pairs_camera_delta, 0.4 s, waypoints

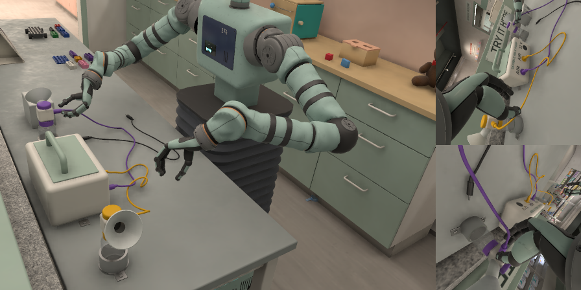R -483 -112 1238, -86 46 -20, 50 71 -50, 27, tips 12 19 104, 18 60 104, 3 58 105. L -114 69 959, -32 91 24, 94 34 -4, 26, tips 12 -20 105, 18 -59 105, 4 -59 105. Base. Camera 708, 11 -86 -51

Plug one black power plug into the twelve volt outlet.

R: position x=+19 y=-29 z=+0 rotation rx=+0.7 ry=+1.6 rz=-1.6 grip=+1 thumb thumb_x=+0 thumb_y=+0 thumb_z=+0 index index_x=+0 index_y=-1 index_z=+1 middle middle_x=+0 middle_y=+1 middle_z=+0 | L: position x=+0 y=+0 z=+0 grip=+1 thumb thumb_x=+0 thumb_y=+0 thumb_z=+0 index index_x=+0 index_y=+0 index_z=+0 middle middle_x=+0 middle_y=+0 middle_z=+0 | base forward=+0 left=+0 turn_left=+0.0
